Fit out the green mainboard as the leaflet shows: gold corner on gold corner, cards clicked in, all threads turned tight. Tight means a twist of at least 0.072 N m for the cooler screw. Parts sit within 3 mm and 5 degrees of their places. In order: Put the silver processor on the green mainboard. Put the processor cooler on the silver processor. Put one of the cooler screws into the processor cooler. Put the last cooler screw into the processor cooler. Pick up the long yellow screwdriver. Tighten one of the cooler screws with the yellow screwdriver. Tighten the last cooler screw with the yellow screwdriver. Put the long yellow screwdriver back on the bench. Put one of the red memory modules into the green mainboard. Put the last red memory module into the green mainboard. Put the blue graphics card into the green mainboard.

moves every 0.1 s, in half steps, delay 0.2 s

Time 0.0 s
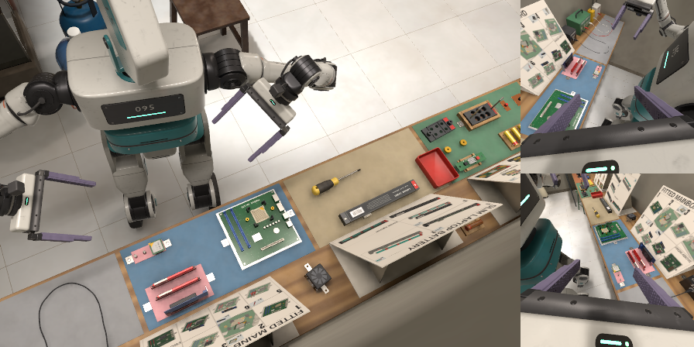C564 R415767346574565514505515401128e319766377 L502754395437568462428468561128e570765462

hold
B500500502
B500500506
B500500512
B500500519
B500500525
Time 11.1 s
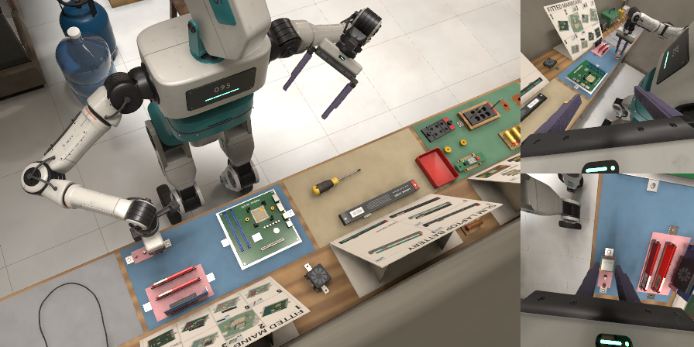C564 R448823341500600500545500411037e380771368 L552754428448568448415468543128e602765510

R500518500
R500536500
R500536500
R500524500
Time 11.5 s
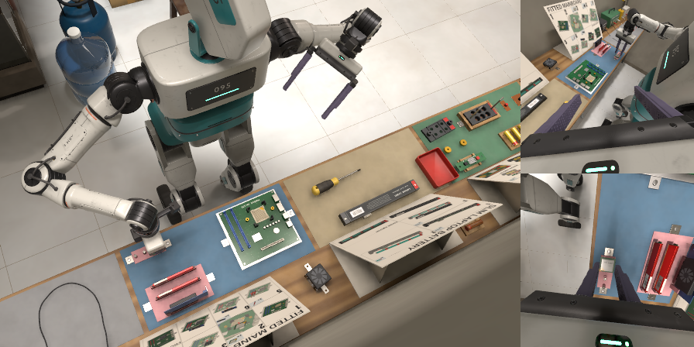C564 R448826341500600500545500411037e380771368 L552754428448568448415468543128e602765510

hold
hold
R500502500500498500491
hold
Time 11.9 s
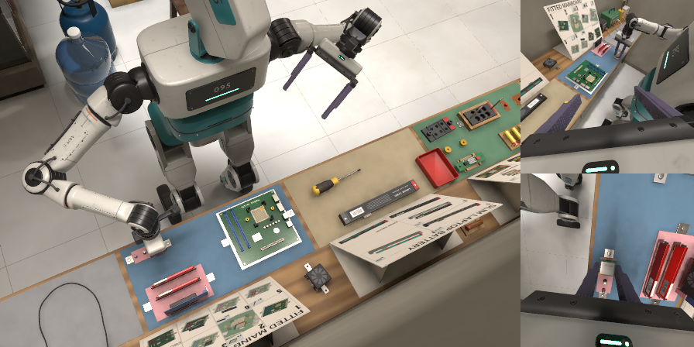C564 R448830341500600500545500411037e379772369 L552754428448568448415468543128e602765510

hold
hold
hold
hold
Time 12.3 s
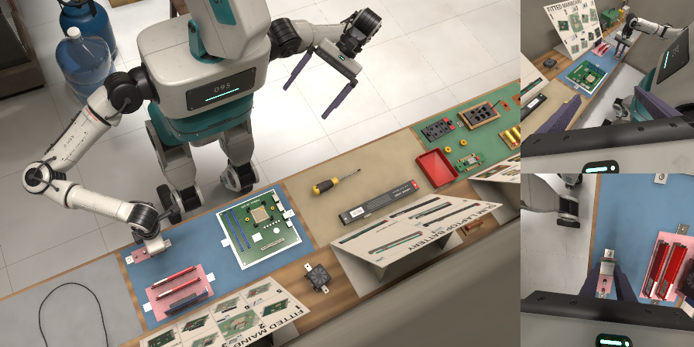C564 R448830341500600500546500411031e379772369 L552754428448568448415468543128e602765510

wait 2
R499490502 L516510477492498504500
R502476501498504499500 L533520454483498510500
R516462502495514497500 L546526447477498515500
R531456508492526497500 L552530444470498518500
R547460514489532495500e528508478 L554532442467498518500
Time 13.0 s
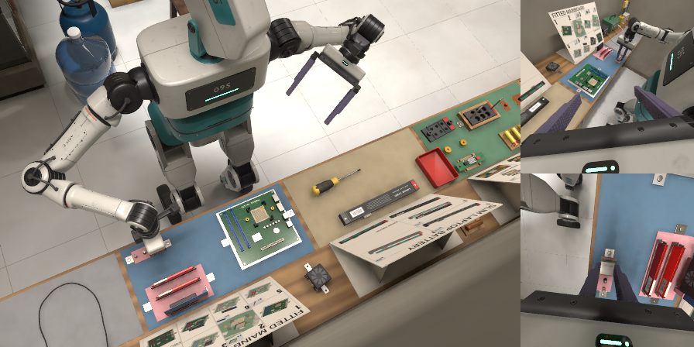C564 R448828341500600499545499410031e379771369 L556756423446563444416467544128e600770510

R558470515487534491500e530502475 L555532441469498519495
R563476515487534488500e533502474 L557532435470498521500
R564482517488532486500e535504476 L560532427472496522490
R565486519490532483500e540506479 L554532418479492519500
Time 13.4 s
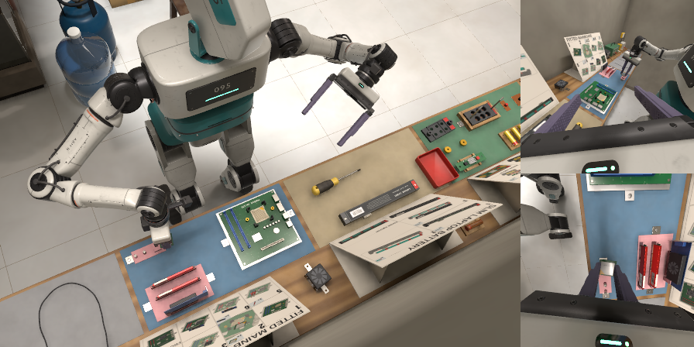C564 R458820344504599491523490403031e384772364 L568763410438539432421466552128e590788508

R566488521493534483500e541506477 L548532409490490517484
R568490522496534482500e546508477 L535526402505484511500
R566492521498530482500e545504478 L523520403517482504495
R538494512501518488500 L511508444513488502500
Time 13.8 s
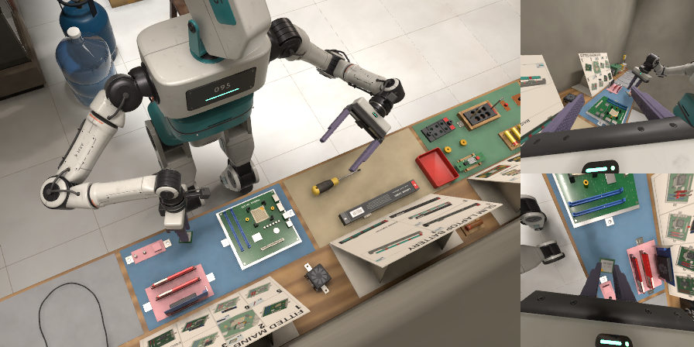C564 R472816348511597481496481402028e393774359 L579770392437518425425463554112e587796498

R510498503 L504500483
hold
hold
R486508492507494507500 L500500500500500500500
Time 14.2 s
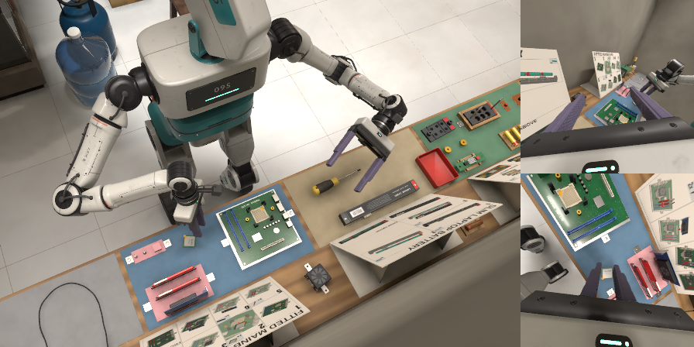C564 R481815350516596478480481404028e400774356 L582773379442522421422456545107e592793492

R472520485513490512508
R464534482520486517500
R464546484522482521509 L500500500
R477544491520484517500
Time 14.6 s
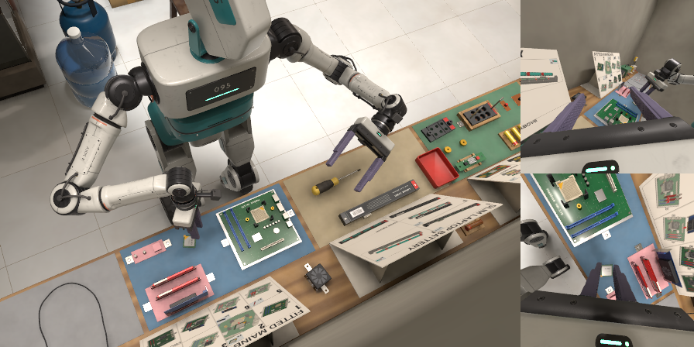C564 R478817349512598484485485402028e398773356 L582773379442522421422456545107e592793492

R488534499515488510500
R496520502507494507500
hold
R500500500500500500500
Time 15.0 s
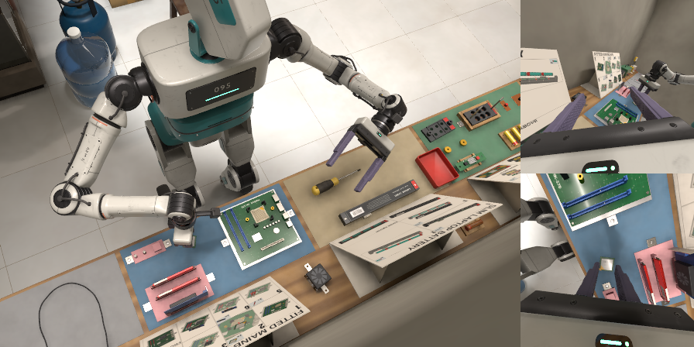C564 R473826347501600499497499400037e399774356 L582773379442522421422457545107e592793492

hold
R500504500
R501520498498498499500
R498534499
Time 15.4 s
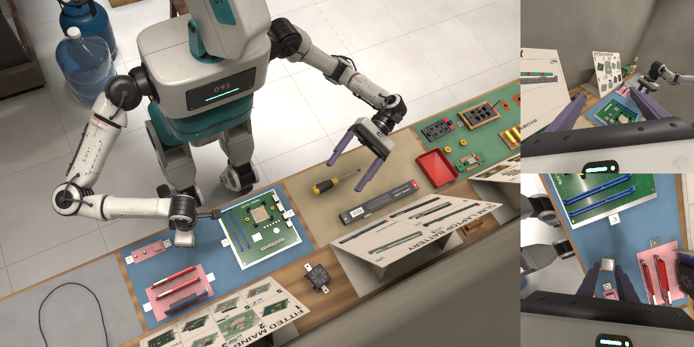C564 R473827347500600500498500400037e400774356 L582773379442522421422457545107e592793492

R498532499500498500500
R500524500
R500512500
hold
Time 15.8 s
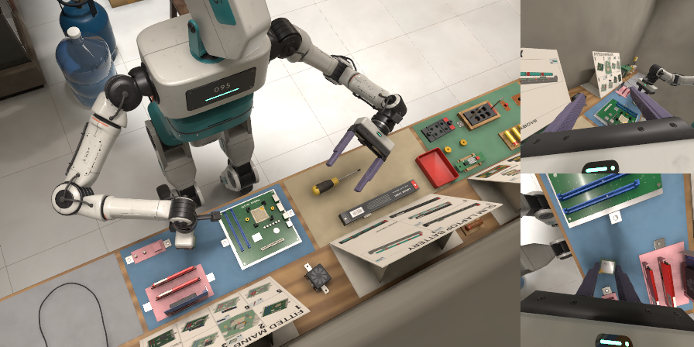C564 R473832347500600500500500400037e399776357 L582773379442522421422456545107e592793492

hold
R500500500500500500491
hold
hold
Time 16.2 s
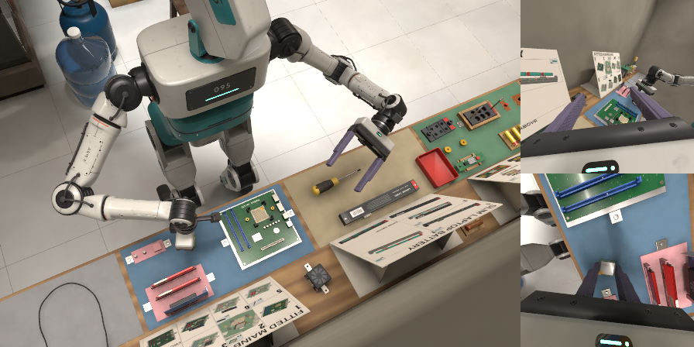C564 R473834347500600500500500400037e399776358 L582773379442522421422457545107e592793492

hold
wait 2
R500490500 L499502492508498496477
R503476500500502500500 L498504482519494491500
R513460502495512497500 L497506476525490486500
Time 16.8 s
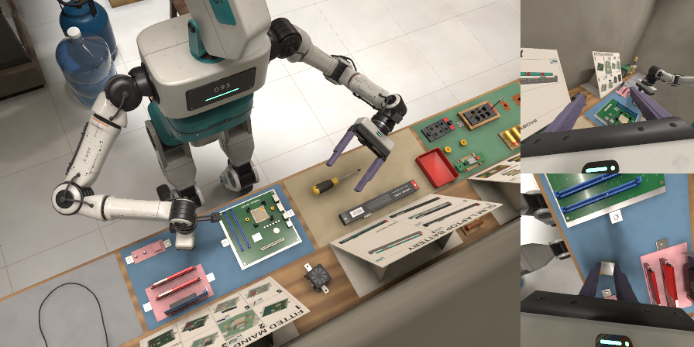C564 R473834347500600500500500400031e399776358 L582773379442522421422456545107e592793492

R527452507492524494500 L497508476529488484500
R540456514490530490500e523488485 L499508477530488482500
R552466517489530487500e530488482 L500508476530486482500
R559474520490530486500 L500508476530486482500
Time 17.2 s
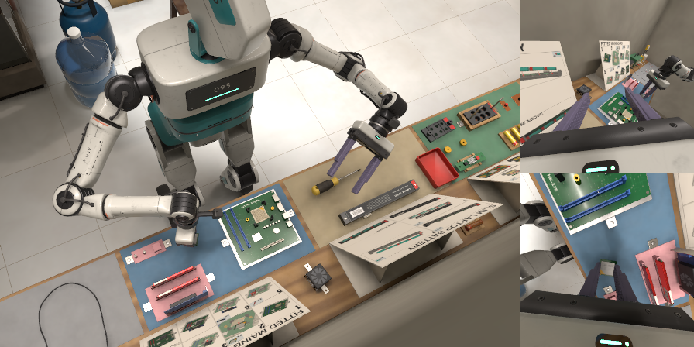C564 R476826348503600496490497401031e401775356 L582774375450541424415457532084e600784489

R564478521492532484500e542504486 L500506476527486483500
R565480522494532484500e543496484 L500506476527484483500
R566484525500532486500e553502488 L500506476528484481500
R569488527505534486500e561498487 L499504474527484483500
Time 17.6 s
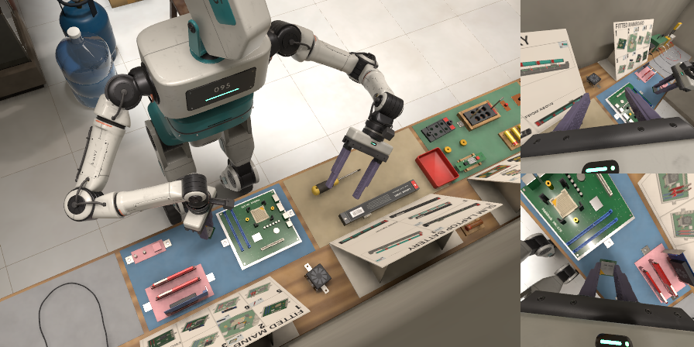C564 R488820352511599487466491406031e409774353 L582776369465564431408464513084e607774479

R569492527507534490500e567492486 L500504473527482483500
R567494531511532495500e571484487 L500504468527482483500
R564498531514532498500e573474488 L495504462524480483500
R561500529515532503500e575474492 L490504446521478488500
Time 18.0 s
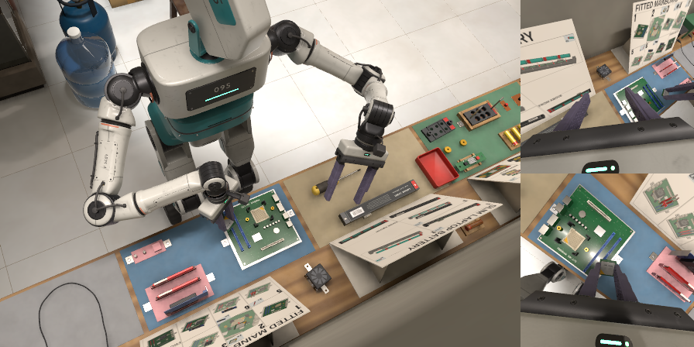C564 R503817358516598485443497418031e423773350 L582778363484581444403477494084e608767460

R558502529516532509500e580474498 L485504428516476492500e468456408
R556508528515532510500e581474504 L482506411508474499500e462458416
R553514528512530511500e576476508 L478508400502474504500
R545522523509528511500e562480510 L476512397501474506500
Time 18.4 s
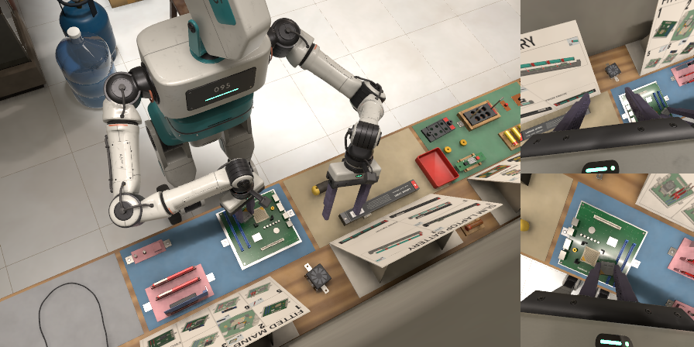C564 R517817364510599493424503435031e441768348 L580779351500591458404489475084e602759438

R534528517507524507500e547494514 L477518398502472504500
R519528508505514503500 L481526413505472496500
R505526503 L488532435510474490500
R500516500 L495532459509478487500
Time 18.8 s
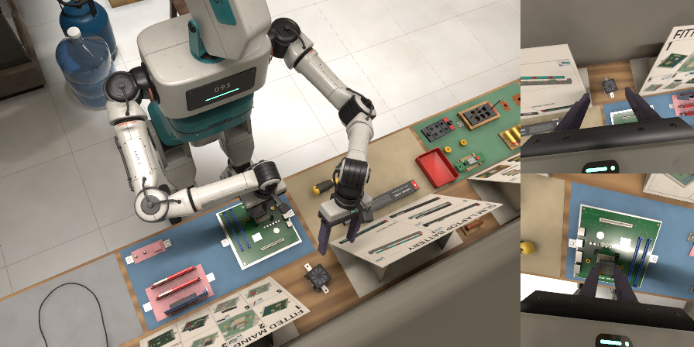C564 R527821370500600499412500453031e455764350 L576781329506592462412487455084e588752420

L498530482507484487500
L502520494
L501506498501498498500
L500502500500500500500
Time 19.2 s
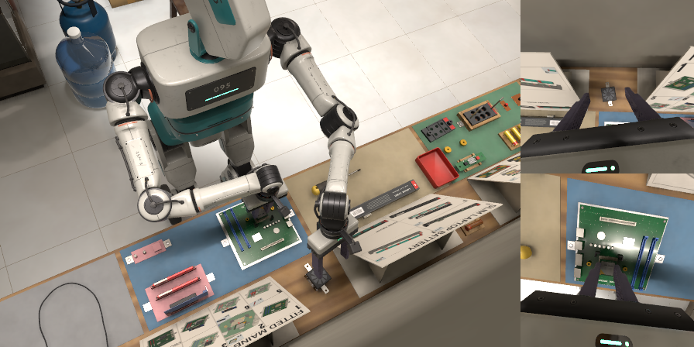C564 R528825370500600500411500455031e455766351 L574788320520594472420499440084e575748409

L498500499
R500502500
R500508500
R500516500497502500500
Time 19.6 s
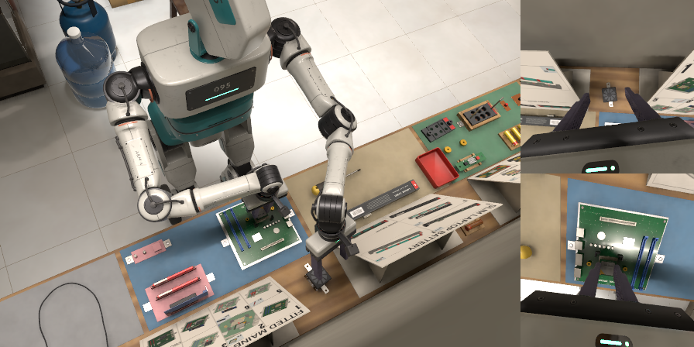C564 R528825370500600500411500455031e455766351 L574789320521594472421500439084e574748408

R500520500
R500520500500500500500
R500512500
hold
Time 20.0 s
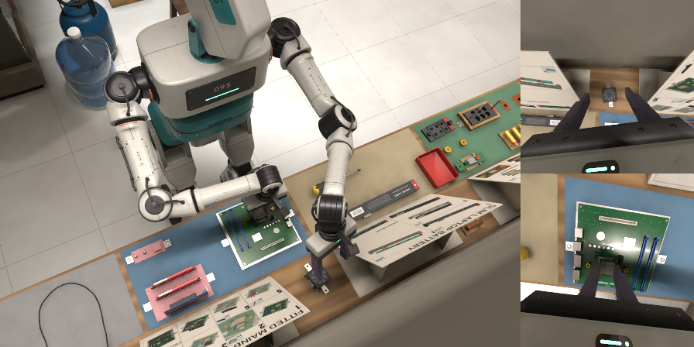C564 R528828370500600499411500455031e455767352 L574789319521594472421500439084e574748408

hold
R500500500500500500510
R500500500500500500504
hold
hold
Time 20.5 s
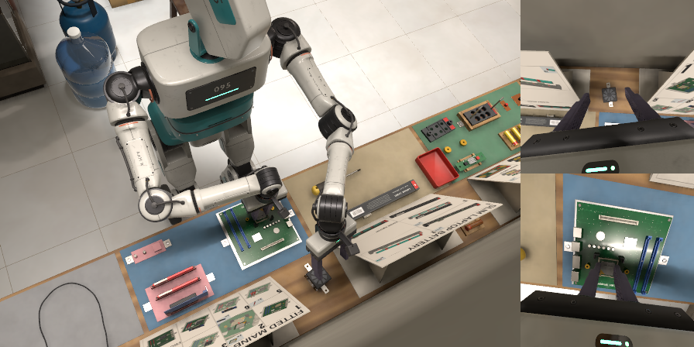C564 R528830370500600499411500455031e455768352 L574789320521594472420500439084e574748409

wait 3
R500500500500500500506
hold
hold
R500482500 L498532499
R497462498500498500500 L498568499
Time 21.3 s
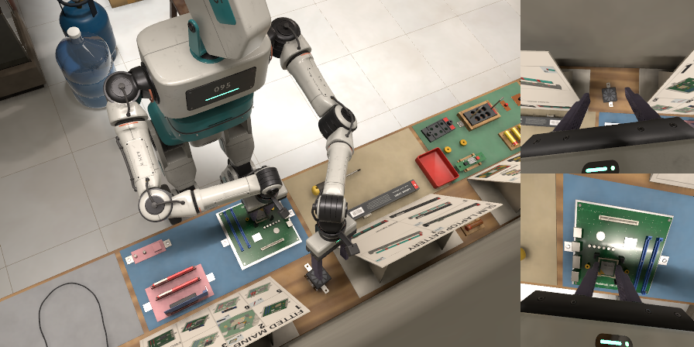C564 R528829370500600499411500455039e455768352 L574789320521594472421500439084e574748409

R483444493498488496500 L500592500
R464426484494474491500 L496596502
R495496504500500500510 L494478505
hold
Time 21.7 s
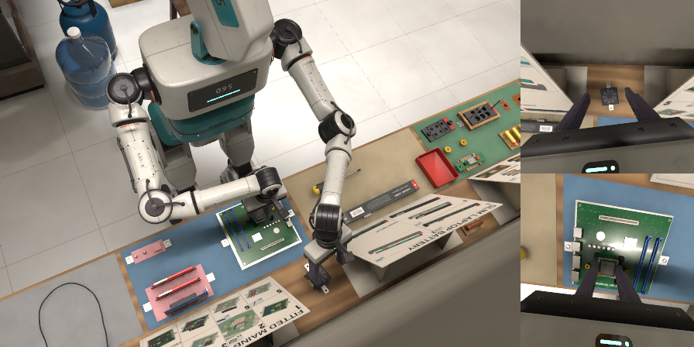C564 R528829370500600500411500455039e454767351 L575805319521594473421500439084e575754410

R495496504
R495496504500500500500
hold
L497498500
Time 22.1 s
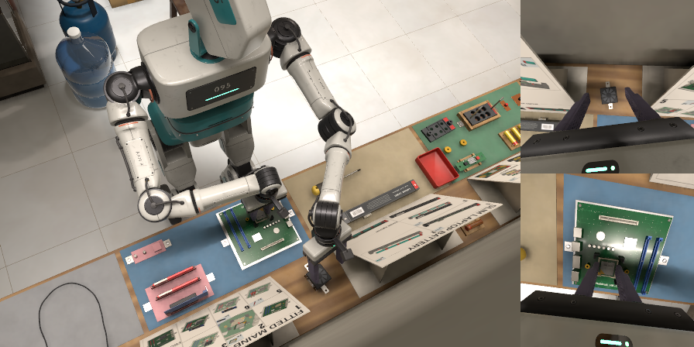C564 R528829370501600499411500455039e455767352 L574800319521594472420500439084e575753410

R496498502
R499498502
R500500500500500500500
hold
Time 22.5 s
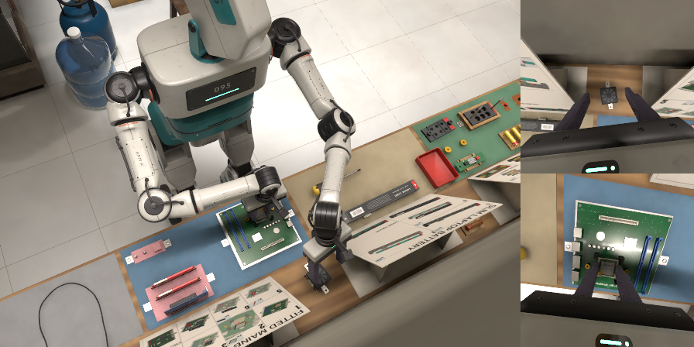C564 R528829370501600499411500455040e455768352 L574800319521594472421500439084e575753410

hold
R499500502500500500497
hold
R500500500500500500508
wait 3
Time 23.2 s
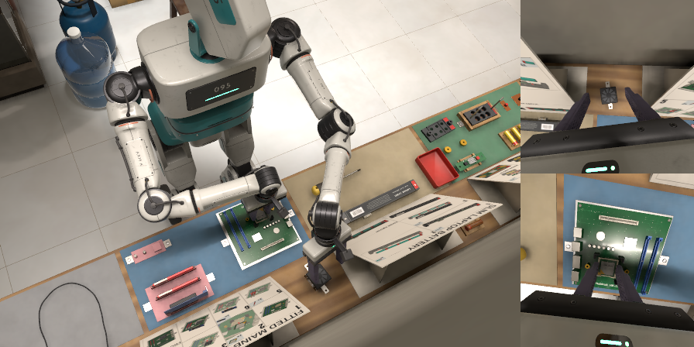C564 R528829370501600499411500455041e455768352 L574800319521594472420500439084e575753410

hold
hold
hold
hold
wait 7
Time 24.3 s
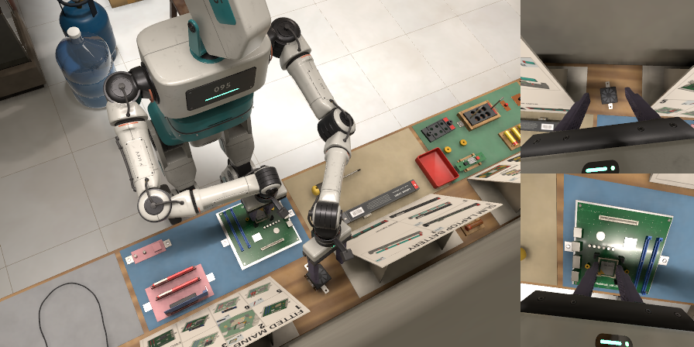C564 R528829370501600499411500455043e455768352 L574800319521594472421500439084e575753410

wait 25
R500500500500500500509
hold
hold
hold
hold
hold
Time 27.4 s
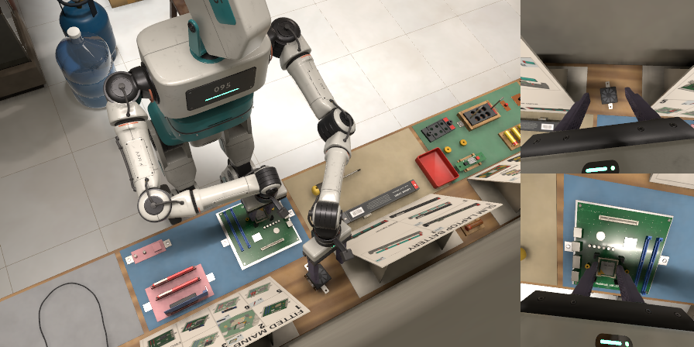C564 R528829370501600499411500455045e455768352 L574800319521594472421500439084e575753410

hold
hold
hold
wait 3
R494500498
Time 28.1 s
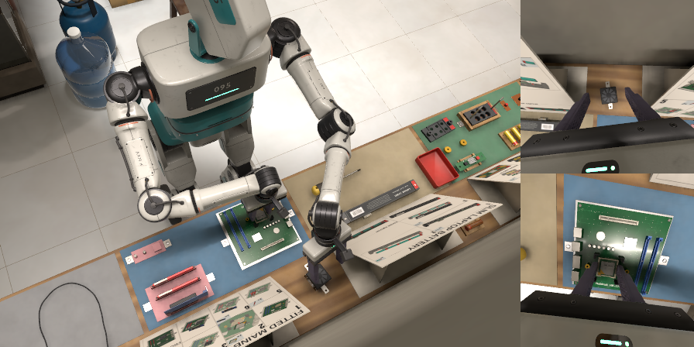C564 R528829370501600499411501455048e455768352 L574800319521594472421500439084e575753410

hold
hold
hold
hold
hold
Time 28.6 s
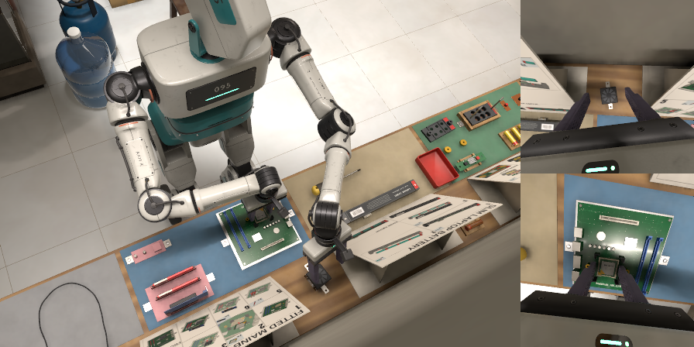C564 R528829370501600499411501455054e455768352 L574800319521594472420500439084e575753410

hold
R502494501
R502490501
R502488501
R500490500
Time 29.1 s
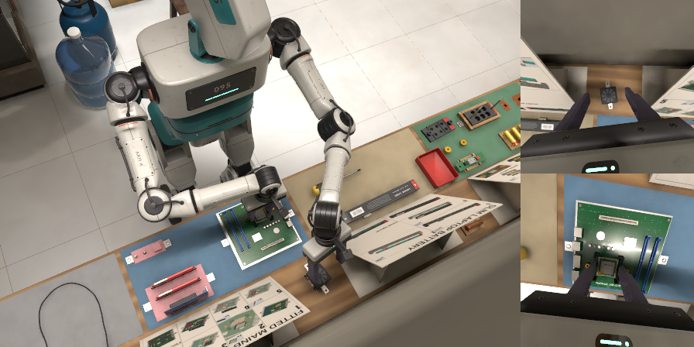C564 R528829370501600499411500455054e455767352 L574800319521594472420500439084e575753410

R500494500
hold
hold
R500490500 L500534503
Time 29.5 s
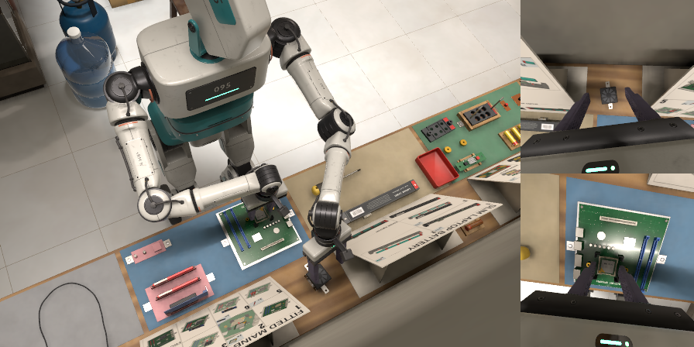C564 R528827370501600499411500455054e455766351 L574800319521594472421500439084e575753410

R498480499500498500500 L500568503
R484470491498488496500 L502576501
R466462483495476494500 L502564501
R451468479491470491500 L500538500
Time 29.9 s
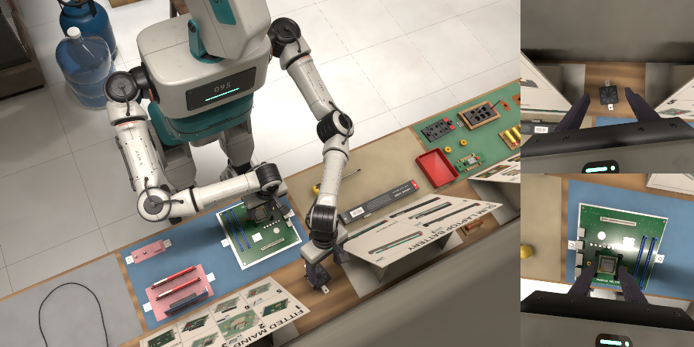C564 R528824370501600499412501453054e455765351 L574809320521594473420500439084e575757411

R443478476490468490496 L500512500
R440482474488468489500
R438486473487470491492
R439490471485470494500
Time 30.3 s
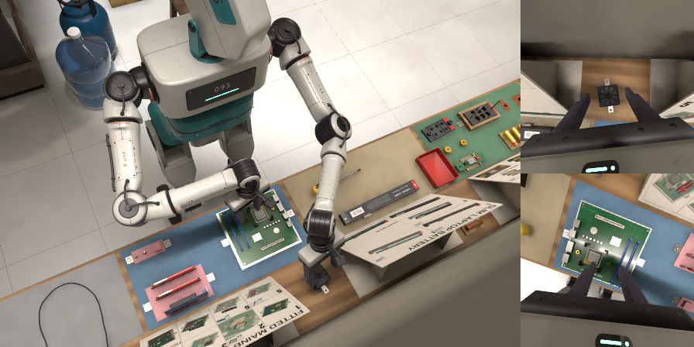C564 R516817365510599493425503434054e442762346 L574816320521594472420500439084e575761411

R439492471483468496496
R435494471484468498500
R432496471484470501496
R431498473485470507500
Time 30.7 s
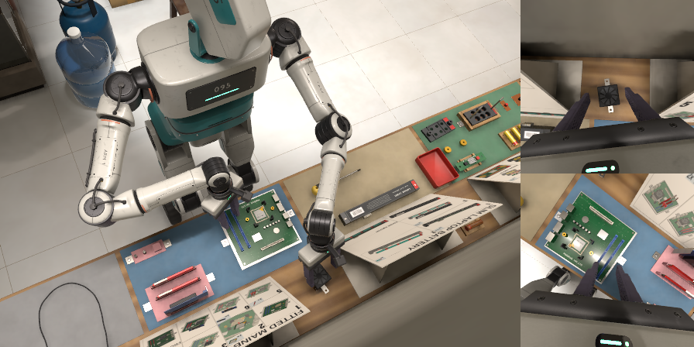C564 R503815358518597484443497418042e422759345 L574816320521594472421500439084e575761412

R428498473487468511496
R427500472491468513500
R428502473492470514496
R428502473494470515500
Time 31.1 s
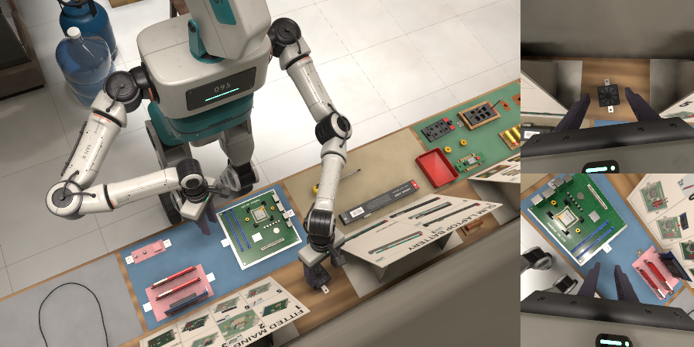C564 R487814352518596478465486407034e404756348 L574816320521594472420500439084e575761412

R427502475496468517496
R429504476500468517500
R430508477504470518496
R433508477507470517500
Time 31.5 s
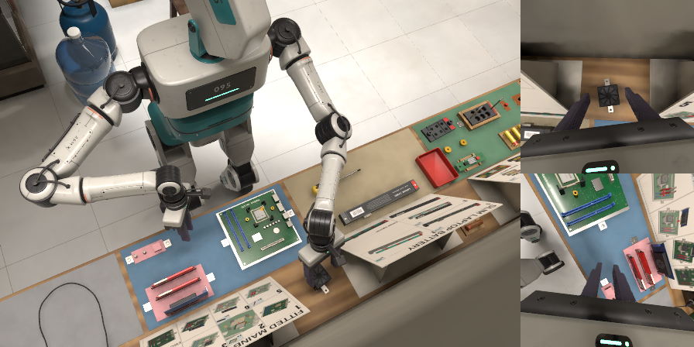C564 R471815346512597478490479403026e389752355 L574816320521594472420500439084e575761412

R434510479511468515500
R434512479512468514500
R434514479513470512500
R435520481513468509500
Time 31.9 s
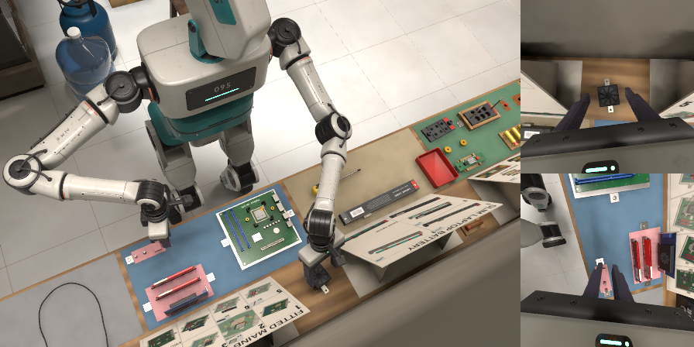C564 R455817341505599487516486402022e379749361 L574816320521594472420500439084e575761412

R438524483513468507497
R455528487509474504500
R474528491508480503500
R486518495
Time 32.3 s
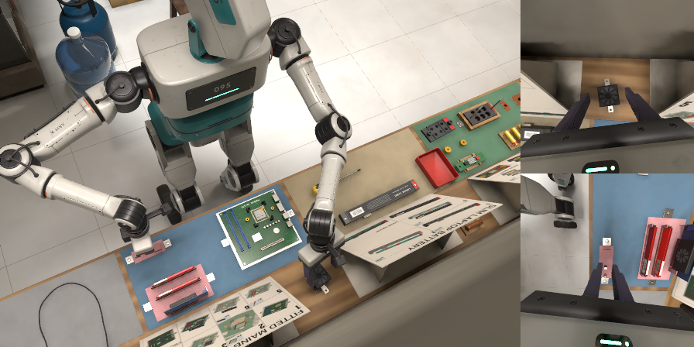C564 R442822337501600497539497408022e373747367 L574816320521594472420500439084e575761412

hold
hold
hold
hold
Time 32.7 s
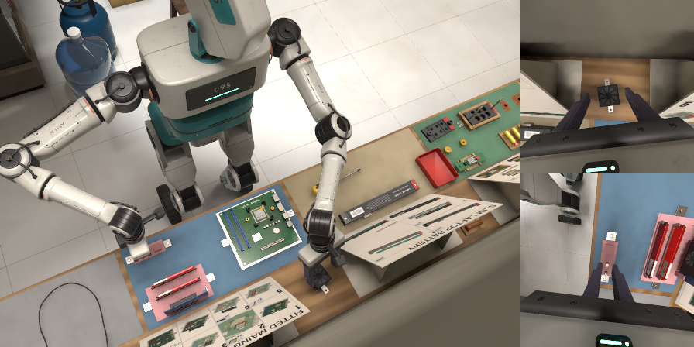C564 R439825336500600500545500411022e372748368 L574816320521594472421500439084e575761412

R502500501500498500500
hold
R500500500
hold
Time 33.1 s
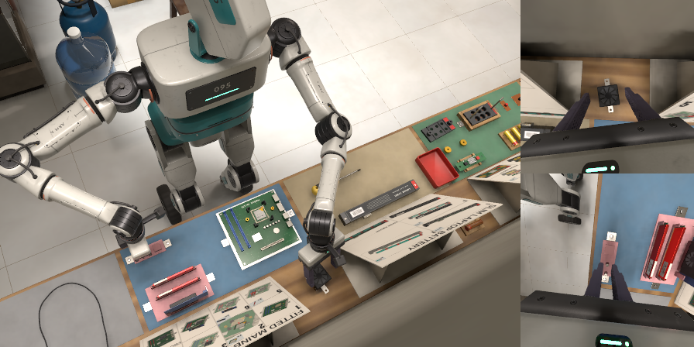C564 R439825337500600500545500411019e372748368 L574816320521594472421500439084e575761411

hold
L498524499
L498546499
L498550499502502501500
L501546498
L500540500
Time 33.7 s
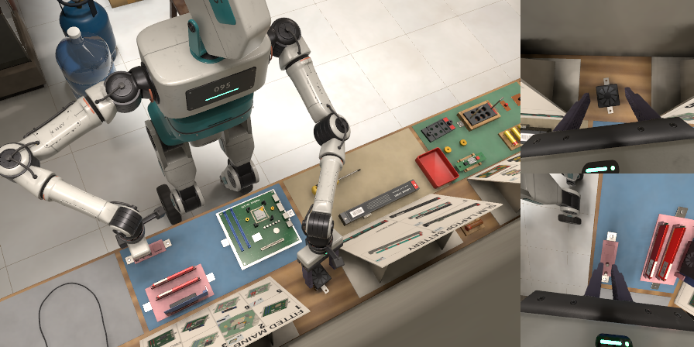C564 R439825337500600500545500411019e372748368 L574821320521594472420500439084e574763412

L500534500
L500520500
hold
hold
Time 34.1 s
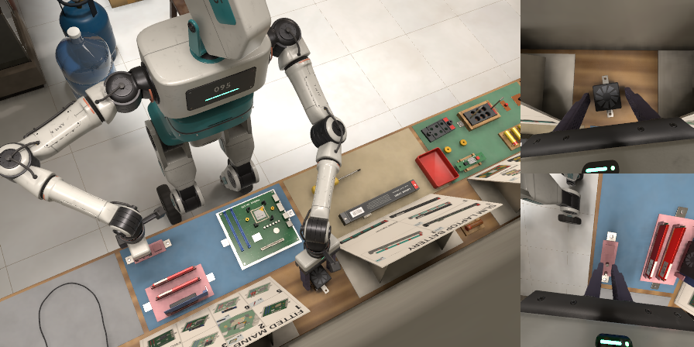C564 R439825337500600500545500411019e372748368 L574830319520594473420500440084e572767412

L500500500500500500469
hold
hold
hold
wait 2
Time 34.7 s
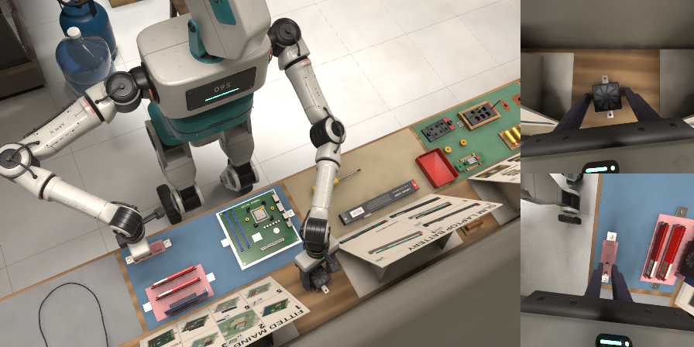C564 R439825337500600500545500411019e372748368 L574831319520594473420500440078e572767412

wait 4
L500490500
L500478500500502500500
L495466504502512501500
L486460512503526502500
